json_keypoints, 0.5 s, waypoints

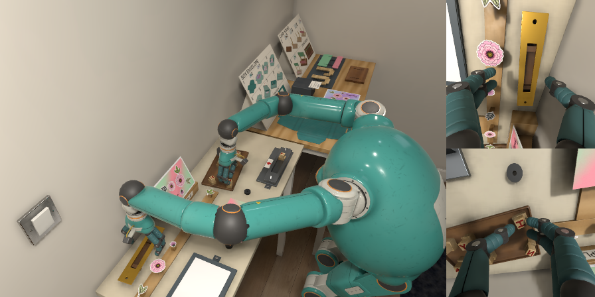R 507 83 47, 1 1 -100, 3 100 1, 18, tips 0 -18 145, 12 17 147, -12 17 147. L 581 500 76, 3 1 -100, 98 18 4, 82, tips 0 50 145, 12 -49 147, -12 -49 147. Base. Camera 23 935 976, 40 -67 -62, -87 -49 -3
{"right": {"points": [505.9, 82.3, 167.3, 506.3, 64.0, 47.2, 507.6, 102.2, 47.5], "thumb": [0.0, -18.0, 145.5], "index": [11.5, 17.4, 146.8], "middle": [-11.5, 17.1, 146.8]}, "left": {"points": [576.7, 499.1, 195.5, 630.9, 509.5, 77.4, 531.0, 491.4, 73.7], "thumb": [0.0, 50.1, 145.2], "index": [11.5, -48.6, 147.0], "middle": [-11.5, -48.6, 147.0]}, "base": [0.0, 0.0, 0.000]}

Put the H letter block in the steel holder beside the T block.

{"right": {"points": [505.3, 81.8, 157.1, 505.9, 70.9, 37.1, 506.7, 94.6, 37.2], "thumb": [0.0, -8.9, 142.4], "index": [11.5, 10.3, 144.6], "middle": [-11.5, 9.5, 144.7]}, "left": {"points": [576.7, 499.1, 195.6, 631.1, 509.6, 77.5, 530.7, 491.4, 73.8], "thumb": [0.0, 51.0, 145.2], "index": [11.5, -48.4, 146.4], "middle": [-11.5, -48.4, 146.4]}, "base": [0.0, 0.2, 0.000]}
